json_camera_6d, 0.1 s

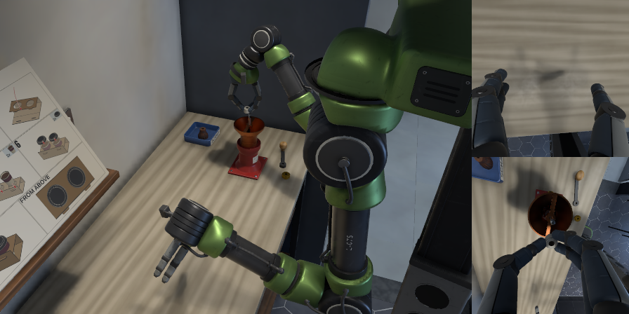R 34 -161 1413, 8 80 59, 99 -2 -10, 9, tips 0 -14 144, 12 11 146, -12 13 146. L -135 230 1070, -34 63 70, 46 -54 71, 126, tips 0 75 145, 12 -74 147, -12 -74 147. Base. Camera 976, 1 -80 -60
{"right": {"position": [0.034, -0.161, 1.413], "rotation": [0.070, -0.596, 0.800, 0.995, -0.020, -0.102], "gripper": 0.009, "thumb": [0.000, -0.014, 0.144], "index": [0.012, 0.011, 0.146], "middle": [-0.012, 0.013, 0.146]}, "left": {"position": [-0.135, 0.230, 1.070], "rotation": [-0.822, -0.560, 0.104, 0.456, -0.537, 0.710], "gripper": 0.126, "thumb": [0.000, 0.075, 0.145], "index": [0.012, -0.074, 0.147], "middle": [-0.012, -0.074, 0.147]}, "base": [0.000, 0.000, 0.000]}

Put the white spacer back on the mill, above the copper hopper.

{"right": {"position": [0.044, -0.169, 1.432], "rotation": [0.108, -0.599, 0.794, 0.990, -0.003, -0.138], "gripper": 0.000, "thumb": [0.000, -0.002, 0.139], "index": [0.012, 0.001, 0.142], "middle": [-0.012, 0.003, 0.142]}, "left": {"position": [-0.135, 0.230, 1.070], "rotation": [-0.822, -0.560, 0.104, 0.456, -0.537, 0.710], "gripper": 0.126, "thumb": [0.000, 0.075, 0.145], "index": [0.012, -0.074, 0.147], "middle": [-0.012, -0.074, 0.147]}, "base": [0.000, 0.000, 0.000]}
